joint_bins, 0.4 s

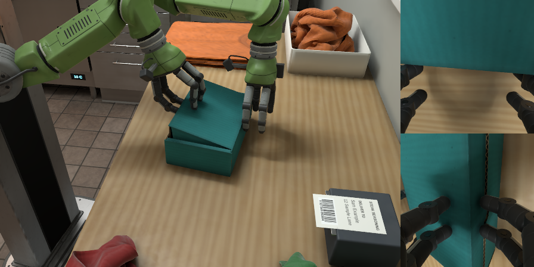R joints -36 -20 41 96 23 -116 -109, 462 -10 97, 46 -1 -89, -89 2 -46, 31, tips 19 -25 146, 18 21 146, -18 22 146, -18 -26 146. L joints -12 24 42 28 43 -106 -47, 627 42 56, 6 -18 -98, 4 98 -18, 96, tips 18 56 147, 18 -56 147, -18 -56 147, -18 55 147. Torso joints 831. Base. Camera 709 -727 613, -22 75 -63, 96 28 0

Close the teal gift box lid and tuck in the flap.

135 130 145 112 166 92 145 81 128 125 128 128 131 128 128 131 128 128 125 128 128 127 129 129 128 127 129 195 128 128 128 128 128 128 128 128 128 128 128 128 128 128 128 128
